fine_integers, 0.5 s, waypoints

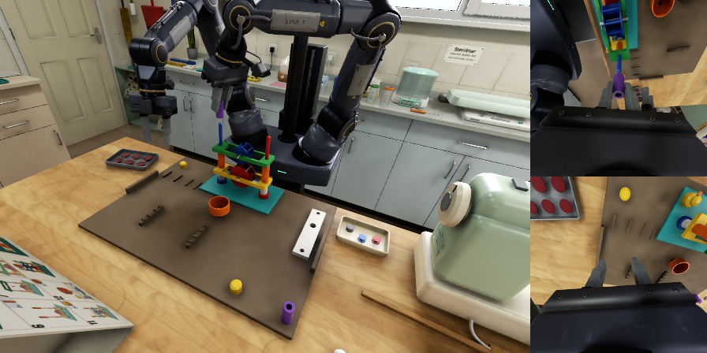R 468 -236 163, 16 6 -98, -34 94 0, 46. L 387 -74 272, -8 -29 -95, 96 -26 0, 20. Base. Camera 935 299 491, -77 -31 -56, -42 90 7
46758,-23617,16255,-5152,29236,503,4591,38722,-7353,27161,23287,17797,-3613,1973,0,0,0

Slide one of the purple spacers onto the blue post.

46771,-23617,16252,-5152,29237,501,4591,38699,-7303,24860,23270,17789,-3621,0,11,5,3
